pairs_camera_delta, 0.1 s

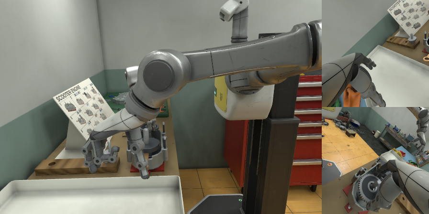R -56 79 959, 5 95 29, 34 26 -91, 77, tips 11 2 134, 26 97 136, 7 96 135, -11 47 60. L -88 128 476, 3 96 29, 97 5 -25, 101, tips 9 7 134, 25 -110 136, 7 -109 135, -11 -43 71. Base. Camera 1243, -4 -95 -30

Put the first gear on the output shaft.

R: position x=+1 y=+4 z=+2 grip=-15 thumb thumb_x=-1 thumb_y=+32 thumb_z=-3 index index_x=-3 index_y=-17 index_z=-1 middle middle_x=+0 middle_y=-15 middle_z=-2 ring ring_x=+0 ring_y=-1 ring_z=+0 | L: thumb thumb_x=+0 thumb_y=+0 thumb_z=+0 index index_x=+0 index_y=+0 index_z=+0 middle middle_x=+0 middle_y=+0 middle_z=+0 ring ring_x=+0 ring_y=+0 ring_z=+0 | base forward=+0 left=+0 turn_left=+0.0
